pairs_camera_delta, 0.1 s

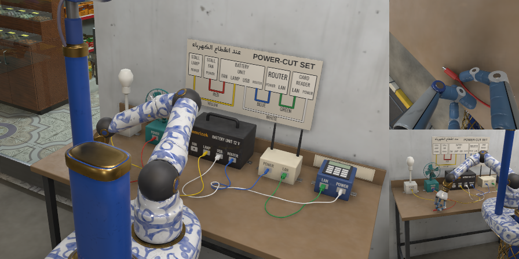R -424 177 1620, -43 74 52, 83 55 -9, 29, tips 0 28 102, 17 10 133, -17 10 133. Base. Camera 894, 4 -90 -43

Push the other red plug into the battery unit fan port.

position x=-2 y=+5 z=+3 rotation rx=+0.2 ry=+0.1 rz=+0.2 grip=-1 thumb thumb_x=+0 thumb_y=+0 thumb_z=+1 index index_x=+0 index_y=+0 index_z=+0 middle middle_x=+0 middle_y=+0 middle_z=+0 | base forward=+0 left=+0 turn_left=+0.0
